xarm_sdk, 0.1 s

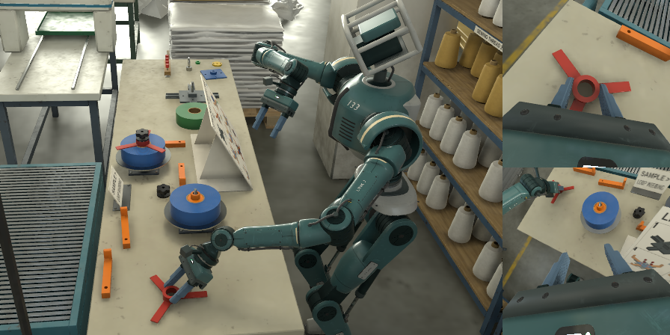R 378 9 296, 49 39 -78, 61 -79 -1, 66. L 683 416 25, 68 18 -71, 26 -97 1, 47. Base. Camera 683 1531 1139, -15 -83 -54, -99 14 6
right.set_servo_cartesian([378.5, 8.7, 295.9, -179.1, -38.8, 37.3])
right.set_gripper_position(508)
left.set_servo_cartesian([682.6, 416.5, 24.8, 179.3, -44.5, 15.5])
left.set_gripper_position(363)
base.move(0.0, 0.0, 0.0)

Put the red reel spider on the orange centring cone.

right.set_servo_cartesian([378.1, 8.7, 296.1, -179.1, -38.8, 37.3])
left.set_servo_cartesian([680.2, 405.7, 52.1, 179.3, -44.6, 13.2])
left.set_gripper_position(300)
base.move(0.1, -0.2, 0.0)
